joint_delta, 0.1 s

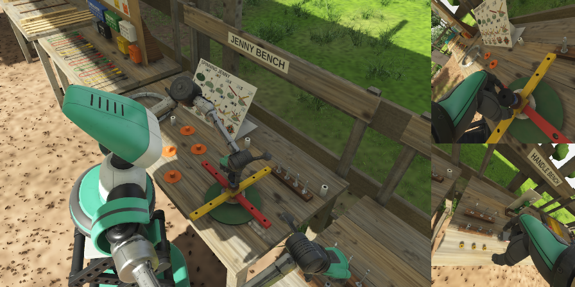R joints 112 76 -72 87 87 -81 6, 556 -442 283, 0 0 -100, 100 9 0, 42, tips 15 7 125, 15 86 125, 6 43 74, -10 41 65, -21 39 59. L joints 136 6 -118 92 115 -105 162, 457 39 164, 0 0 -100, 1 -100 0, 35, tips 15 -12 124, 15 -81 125, 7 -44 74, -10 -40 66, -21 -39 60. Torso joints 186. Base. Camera 199 -746 1081, 17 72 -67, 97 -22 0

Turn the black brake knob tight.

R500501500501501500500499t500500500i500500500m500500500r500500500l500500500 L493494499478523487532499t500501500i500499500m500500500r500500499l499500500 B500500500
